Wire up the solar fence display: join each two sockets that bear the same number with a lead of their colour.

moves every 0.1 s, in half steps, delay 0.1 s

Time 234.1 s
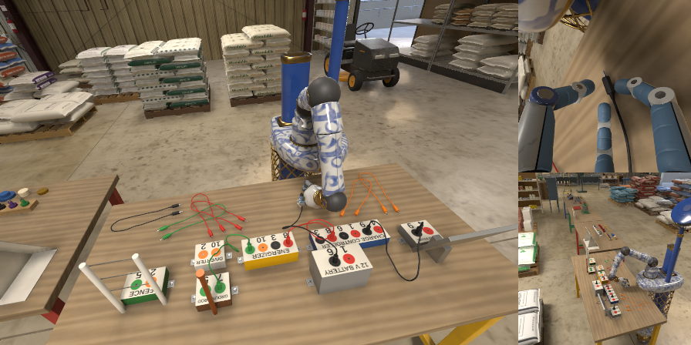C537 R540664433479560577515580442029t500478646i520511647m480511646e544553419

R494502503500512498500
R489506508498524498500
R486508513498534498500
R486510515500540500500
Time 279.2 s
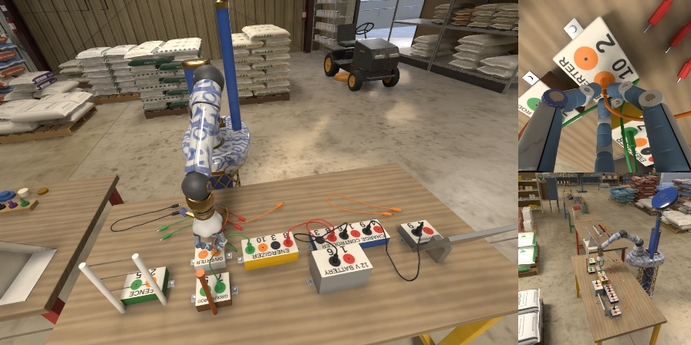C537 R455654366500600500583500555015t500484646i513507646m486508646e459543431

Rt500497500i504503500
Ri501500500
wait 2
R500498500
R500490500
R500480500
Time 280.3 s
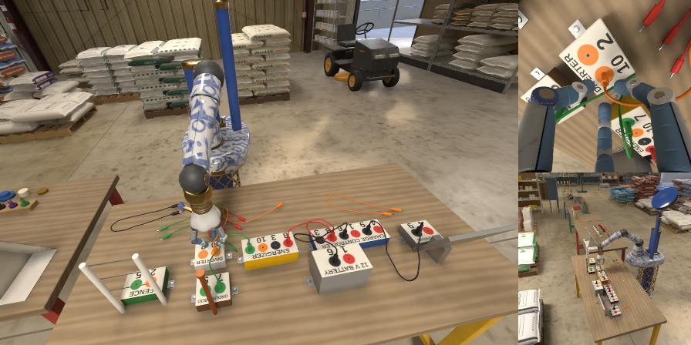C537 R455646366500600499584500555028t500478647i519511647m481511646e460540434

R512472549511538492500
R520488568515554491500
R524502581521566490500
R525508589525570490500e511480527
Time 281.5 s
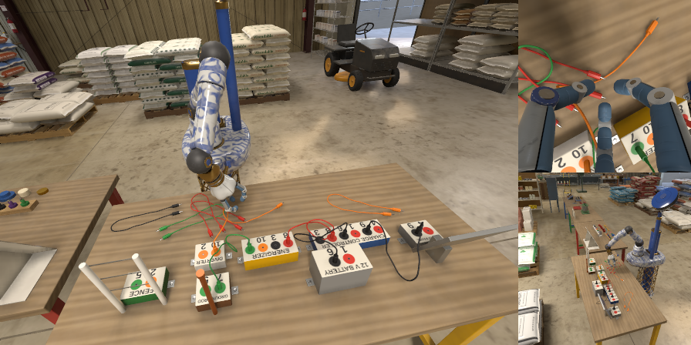C537 R472645407531591527569498427028t500478647i519511647m481511646e464530446

R539514540544566507500e516522489
R537512540546564508500e516522489
R537512540548562510500e518524489
R541514540549558512500
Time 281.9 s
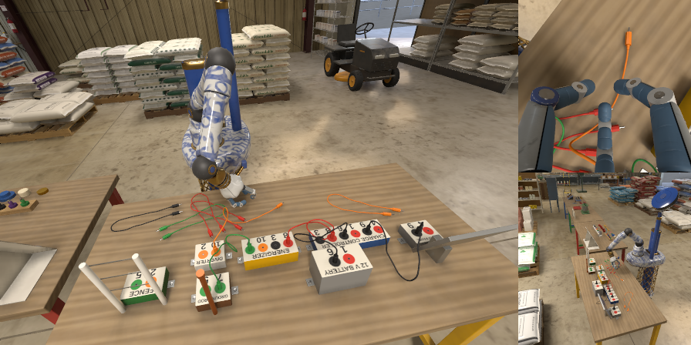C537 R481648416543583537526528408028t500478647i519511647m481511646e468535444

R546516533551556514500
R552516522553556515500
R561518504556554517500
R569522490553548515500
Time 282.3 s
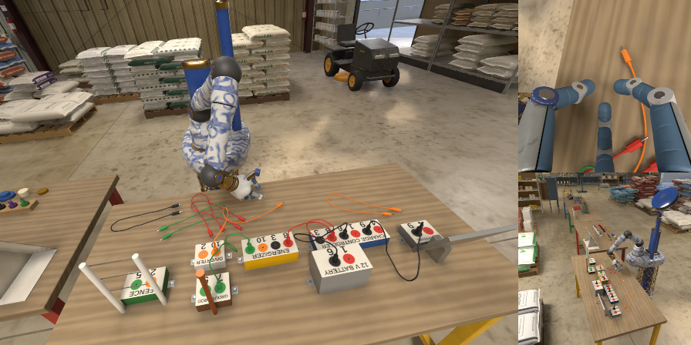C537 R491651423553572546483561423028t500478647i519511647m481511646e473541441

R566530483545540515500
R554534481534530510500
R532536486521518507500e513550480
R513538494509508503500e512542486
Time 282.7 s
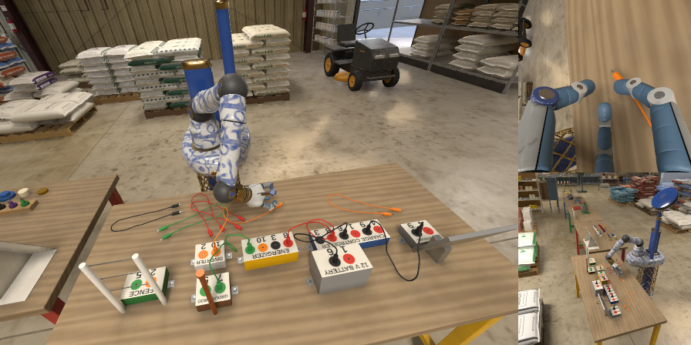C537 R505657421560561551457579456028t500478647i519511647m481511646e476553436

R504530497
R500520500500502500500
hold
hold
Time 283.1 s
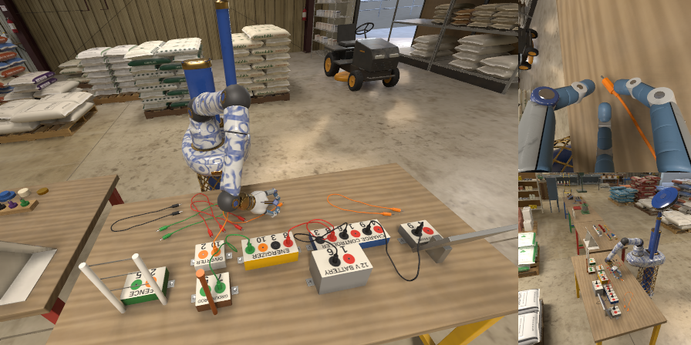C537 R507663420561560552454580461028t500478647i519511647m481511646e478559433

R500500500
hold
R500502502
R506508511500498500500
R512518520
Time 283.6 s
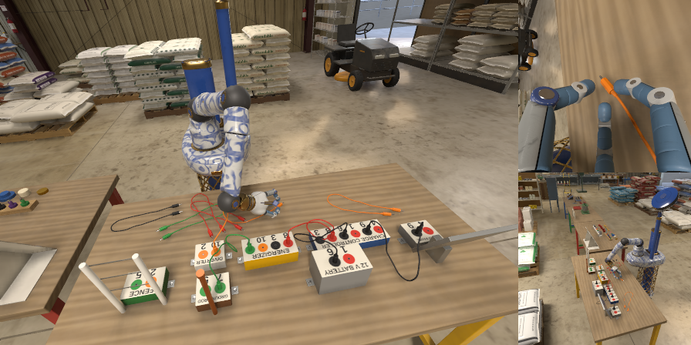C537 R507664420561560552454580461028t500478647i519511647m481511646e478560433

R514524522498498500500
R511524518
R508522511500498500500
R505520505
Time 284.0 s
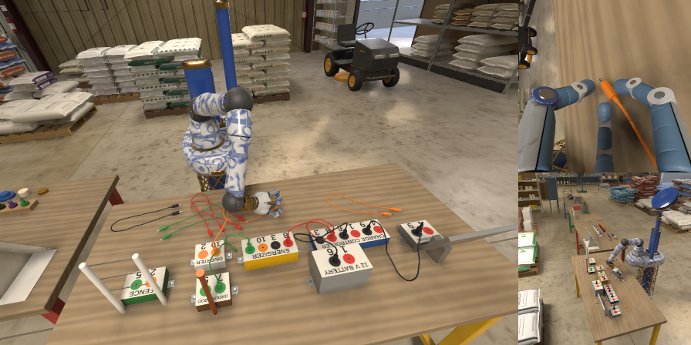C537 R509668424560560552454580460028t500478647i519511647m481511646e480562434

hold
Ri501504501m500503501
Rm500505501
Ri501506501m500505502
Rt500503500i498504501m502504501
R502506502t500508500i493500501m506500501
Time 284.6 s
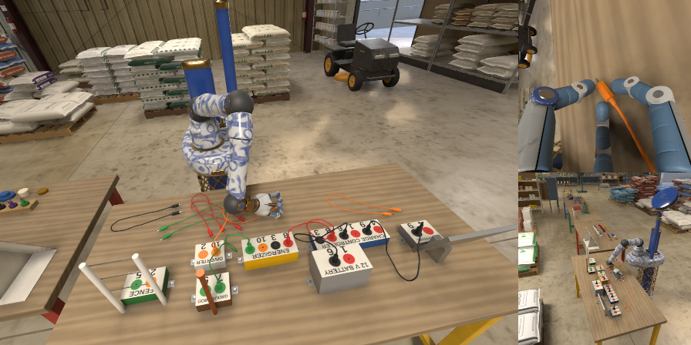C537 R510670425560560553455580460025t500478647i518507646m481507646e480564433

Rt500505500i497502501m503502501
Rt500504498i495500498m506500498
Rt500507497i491498496m510498496
R500502502t500508496i489497495m512497495
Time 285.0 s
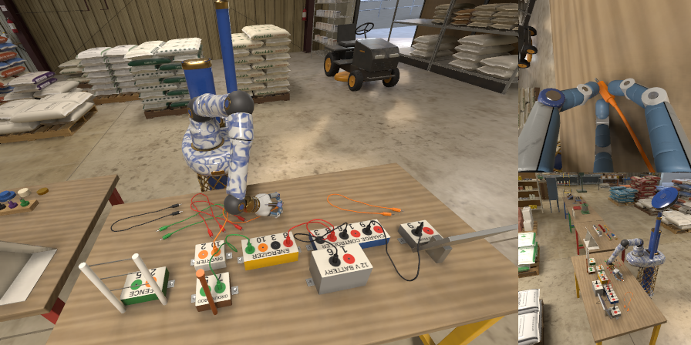C537 R510671425560560553455580460015t500484646i514505645m485505645e480564433

hold
Rt500503499
hold
R500500500t500501500i490498496
R500502500
hold
R500502500
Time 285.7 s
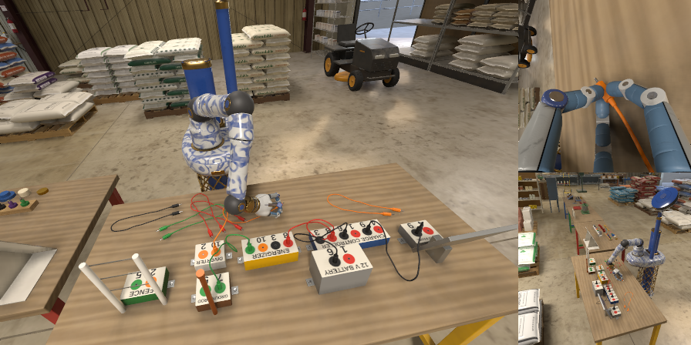C537 R510671425560560553455580460008t500490644i513503644m488504644e480564433

Ri490499496
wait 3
R500494500m510499496
R500484500
R500476502
R500470502
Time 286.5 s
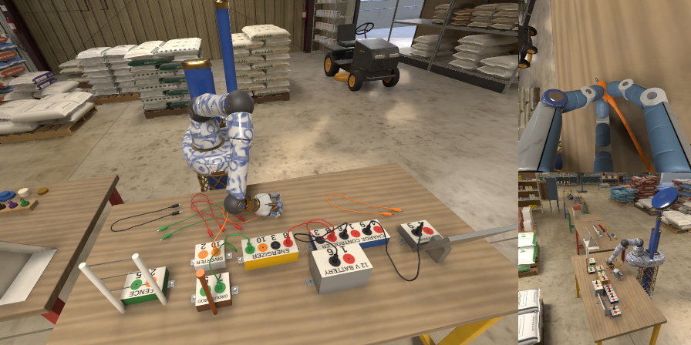C537 R510670425560560553455580460008t500490644i513504645m488504645e480563433

R500466500
R500466498i489499496e502476514
R498478500
Rm511498495
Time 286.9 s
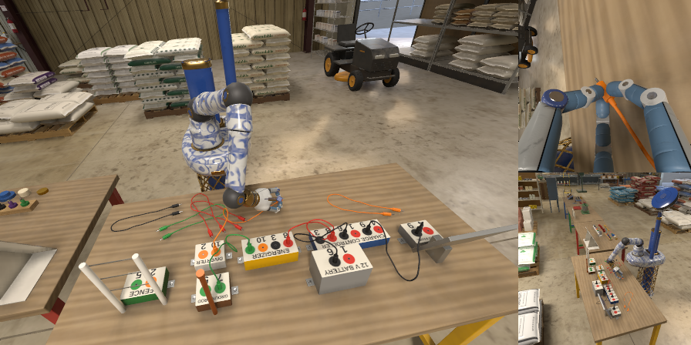C537 R510663425560560553455580460008t500490644i512504645m488504645e480557436

hold
Ri489498495
hold
R500492498498500500500
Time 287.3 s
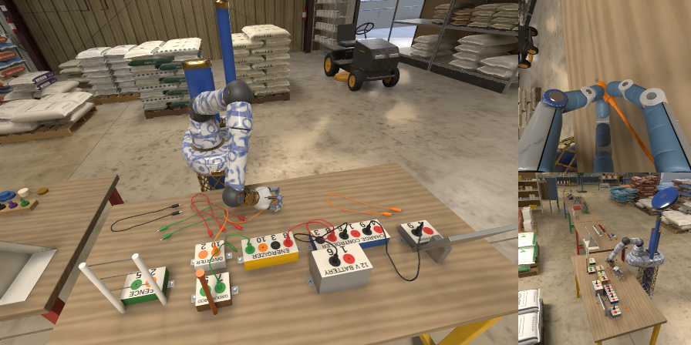C537 R510662425560560553455580460008t500490644i512504645m488504645e480557436

R499480492495500505500
R494468479487500516500
R492460463476500528500
R487458445465500543500
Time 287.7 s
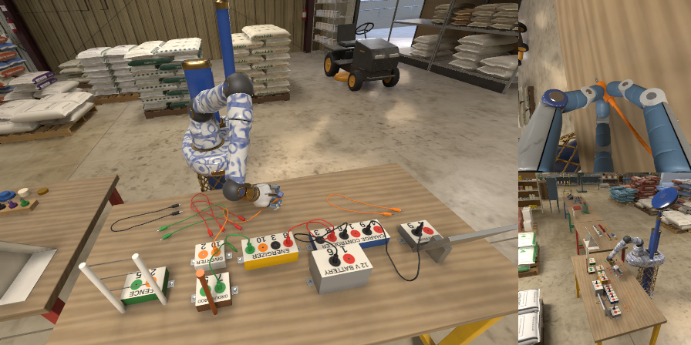C537 R509657421555568548449573455008t500490644i512504645m488504645e481552439

R483458426455500556500e539450587
R481458414448500564500e552472593
R482458408444500566500t500500501e560498589
R480458406444500566500e564524580
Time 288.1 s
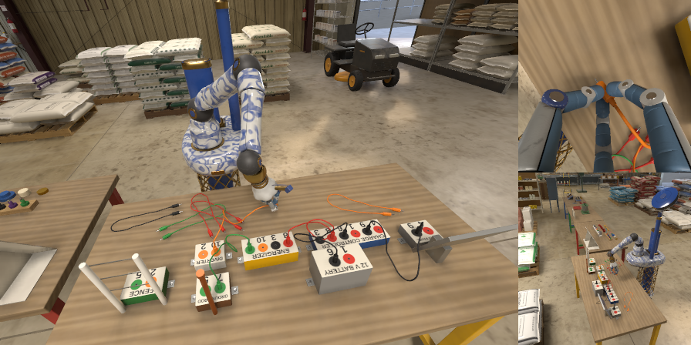C537 R505649404521596520428529437008t500490644i512504645m488504645e488542456

R480460404444500564500e569552569
R479460400446500562500t500500499m512499495
R479460400451500557500
R480470408459500547500
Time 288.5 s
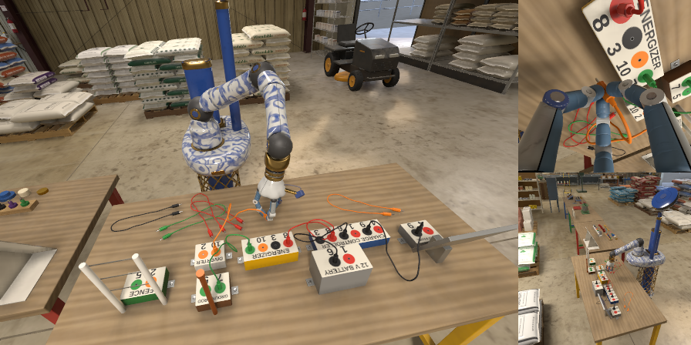C537 R499640383477596482427471438008t500490644i512504645m488504645e501551469

R483488422468500536500t500502499i491498496m509497496
R485512448479500522500
R489530471488500512500
R494542487
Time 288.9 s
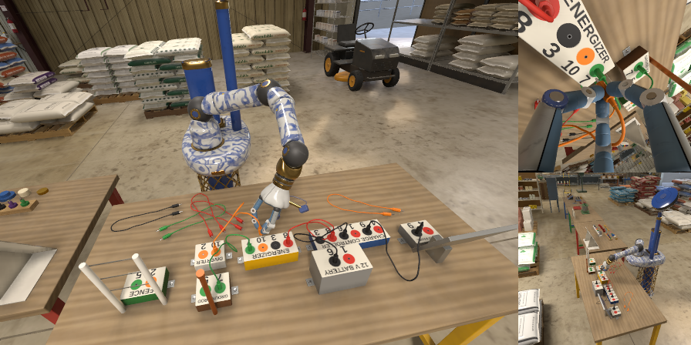C537 R496638368458583464436445446008t500491643i512504645m487504645e506566468

R499544496498498502500
R500534500m510498496
R500522500
Rm510498495
